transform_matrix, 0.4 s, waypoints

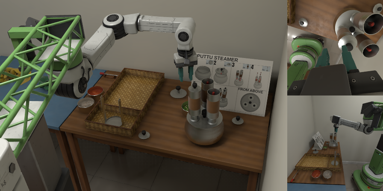R 591 -440 372, 0 0 -100, 29 -96 0, 33. Base. Camera -739 -492 1249, 80 15 -59, 13 -99 -8
matrix: 0.958 0.286 0.002 0.591 0.286 -0.958 -0.003 -0.440 0.001 0.003 -1.000 0.372; gripper: 0.033
base: 0.000 0.000 0.000

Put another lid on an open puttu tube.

matrix: 0.959 0.285 -0.002 0.588 0.285 -0.959 0.000 -0.314 -0.002 -0.001 -1.000 0.294; gripper: 0.041
